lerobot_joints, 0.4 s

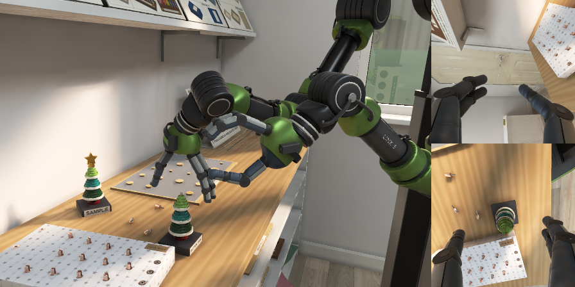R joints -42 35 73 -38 -91 -119, 580 132 945, 0 -3 -100, -90 44 -2, 126, tips 0 -76 146, 12 74 147, -12 74 147. L joints 15 -16 144 0 -85 0, 507 338 1092, 96 26 -13, -13 -3 -99, 53, tips 0 35 145, 12 -35 146, -12 -35 146. Torso joints 641. Base. Camera 512 907 1265, -1 -96 -26, -100 0 4
{"right_j1.pos": -41.9, "right_j2.pos": 34.9, "right_j3.pos": 73.3, "right_j4.pos": -38.0, "right_j5.pos": -91.0, "right_j6.pos": -119.2, "right_grip.pos": 100, "right_thumb_x.pos": 0.0, "right_thumb_y.pos": -75.5, "right_thumb_z.pos": 145.9, "right_index_x.pos": 11.5, "right_index_y.pos": 73.7, "right_index_z.pos": 146.7, "right_middle_x.pos": -11.5, "right_middle_y.pos": 73.9, "right_middle_z.pos": 146.6, "left_j1.pos": 15.3, "left_j2.pos": -15.8, "left_j3.pos": 143.7, "left_j4.pos": 0.1, "left_j5.pos": -85.3, "left_j6.pos": -0.2, "left_grip.pos": 42, "left_thumb_x.pos": 0.0, "left_thumb_y.pos": 35.4, "left_thumb_z.pos": 145.3, "left_index_x.pos": 11.5, "left_index_y.pos": -34.7, "left_index_z.pos": 146.4, "left_middle_x.pos": -11.5, "left_middle_y.pos": -34.7, "left_middle_z.pos": 146.4, "t1.pos": 640.9, "forward.pos": 0.0, "left.pos": 0.0, "turn_left.pos": 0.0}

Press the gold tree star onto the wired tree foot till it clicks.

{"right_j1.pos": -33.6, "right_j2.pos": 29.3, "right_j3.pos": 85.2, "right_j4.pos": -35.4, "right_j5.pos": -93.3, "right_j6.pos": -125.3, "right_grip.pos": 96, "right_thumb_x.pos": 0.0, "right_thumb_y.pos": -70.0, "right_thumb_z.pos": 145.1, "right_index_x.pos": 11.5, "right_index_y.pos": 68.4, "right_index_z.pos": 146.8, "right_middle_x.pos": -11.5, "right_middle_y.pos": 68.7, "right_middle_z.pos": 146.7, "left_j1.pos": 15.3, "left_j2.pos": -15.8, "left_j3.pos": 143.7, "left_j4.pos": 0.1, "left_j5.pos": -85.3, "left_j6.pos": -0.2, "left_grip.pos": 42, "left_thumb_x.pos": 0.0, "left_thumb_y.pos": 35.8, "left_thumb_z.pos": 145.3, "left_index_x.pos": 11.5, "left_index_y.pos": -34.3, "left_index_z.pos": 146.2, "left_middle_x.pos": -11.5, "left_middle_y.pos": -34.3, "left_middle_z.pos": 146.2, "t1.pos": 640.9, "forward.pos": 0.1, "left.pos": -0.1, "turn_left.pos": 0.0}
